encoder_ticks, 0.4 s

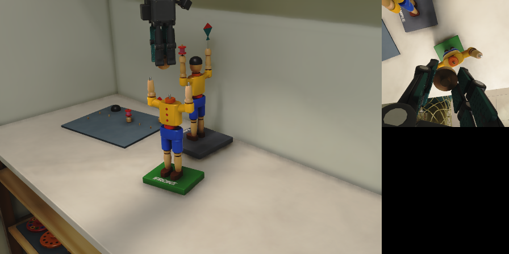R joints 165 29 -6 100 -29 -64 41, 664 -501 357, 0 1 -100, -67 -75 0, 35. Torso joints 580. Base. Camera -173 -1106 598, 78 49 -39, 52 -85 -3
3925,2382,1978,3184,1715,1323,2515,35,580,0,0,2048

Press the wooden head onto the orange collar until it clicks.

3912,2397,1949,3203,1697,1365,2504,26,581,0,0,2048
